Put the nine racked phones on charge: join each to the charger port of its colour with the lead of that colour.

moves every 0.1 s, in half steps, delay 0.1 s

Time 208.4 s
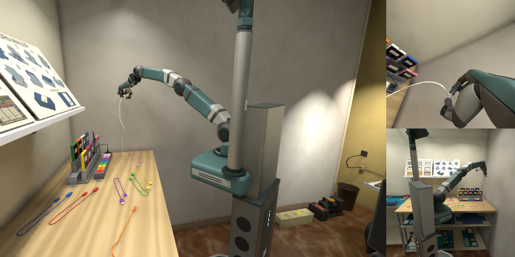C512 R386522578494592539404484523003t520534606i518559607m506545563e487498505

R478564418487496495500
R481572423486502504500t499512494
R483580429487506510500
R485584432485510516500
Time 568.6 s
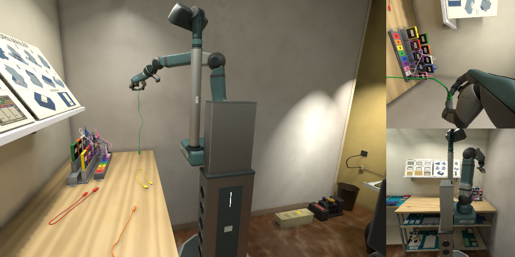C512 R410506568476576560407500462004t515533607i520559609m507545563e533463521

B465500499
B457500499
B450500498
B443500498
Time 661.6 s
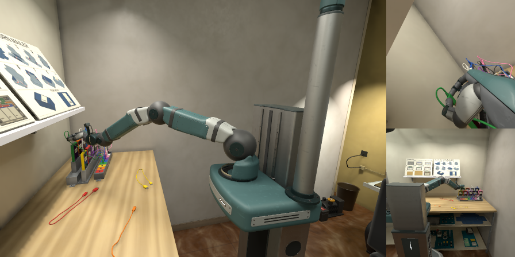C512 R337568493404517478477497597000t518536606i518557609m506545563e467526444

R508498519
R505500511500502500500
hold
hold
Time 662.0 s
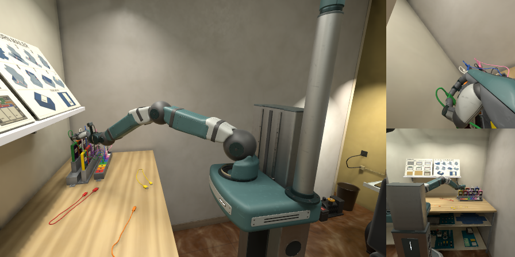C512 R339568497403517480479497598000t518536606i518557609m506545563e468526445

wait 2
R500500502
R504500507 B500500503
R505500511500502500500 B500500507
R505498511 B500500511
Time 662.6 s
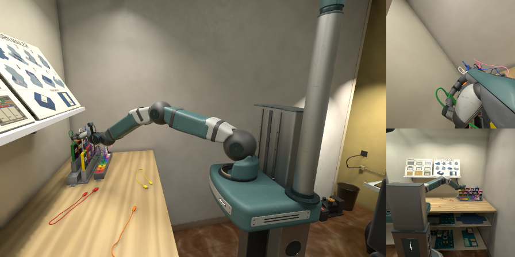C512 R339568498403517481480497598000t518536606i518557609m506545563e468526445

R508500517500502500500 B500500514
R512500526500504500500 B500500517
R514500536500506500500 B500500519
R517500544500506500500 B500500520
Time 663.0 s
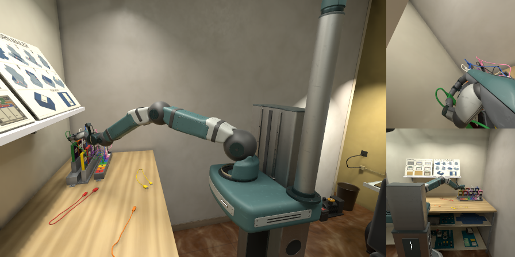C512 R337568493404517478477497597000t518536606i518557609m506545563e467526443

R519500551500508500500 B500500521
R521500555500508500500 B500500522
R523500559500508500500 B500500522
R524500559500508500500 B500500521
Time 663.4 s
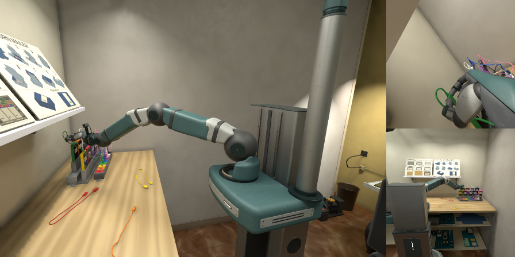C512 R336568490404517477476497597000t518536606i518557609m506545563e467527441

R525500560500508500500 B500500519
R522500558500508500500 B500500516
R521500554500508500500 B500500513
R519500549500508500500 B500500510
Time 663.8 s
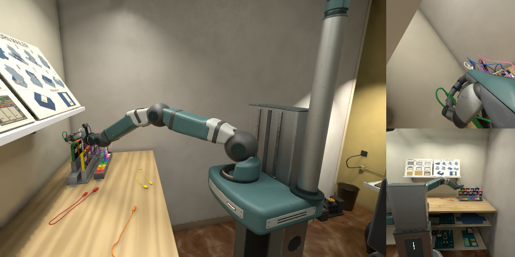C512 R336568490404517478477496597000t518536606i518557609m506545563e467528441

R516500539500506500500 B500500507
R512500531500504500500
R509500526500504500500
R509498522
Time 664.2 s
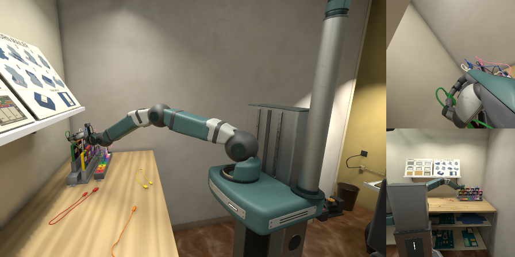C512 R338568495404517480479497598000t518536606i518557609m506545563e468528443

R507498514500502500500
hold
hold
hold
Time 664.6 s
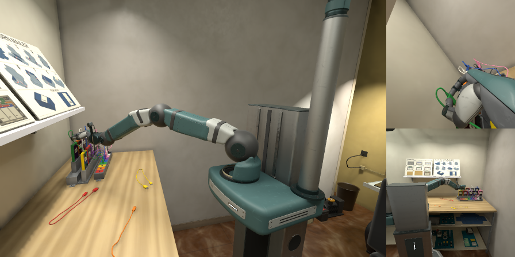C512 R339568498403517481480497598000t518536606i518557609m506545563e468528444

R502500504 B500500501
R506500510500502500500 B501500504
R509500516 B502500509
R511498518500502500500 B502500514
R513500522500504500500 B502500518
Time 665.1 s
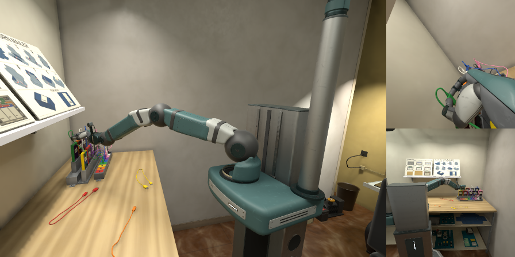C512 R339568497403517481480497598000t518536606i518557609m506545563e468528443

R519500532500504500500 B503500520
R521502542500506500500 B504500520
R522500546500506500500 B503500518
R523500548500508500500 B503500515
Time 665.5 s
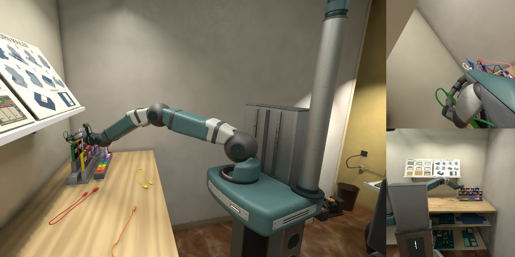C512 R337568491404517479478496597000t518536606i518557609m506545563e467527440

R522498549500508500500 B502500512
R516500541500506500500 B501500508
R512502533500504500500
R512500531500504500500
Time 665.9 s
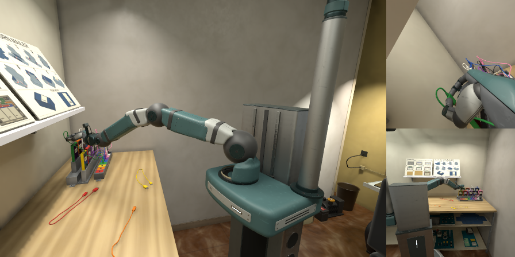C512 R337568492404517480479496598000t518536606i518557609m506545563e467527440

R511500525500504500500
R507500514
hold
R502498504
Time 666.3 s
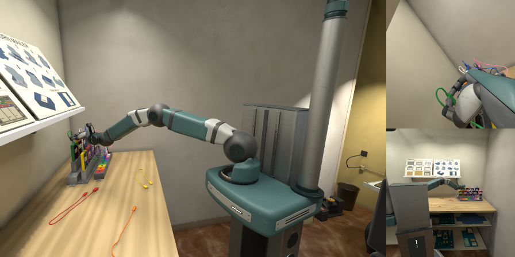C512 R339568497403517482481496598000t518536606i518557609m506545563e467528442

hold
R500500498
hold
hold
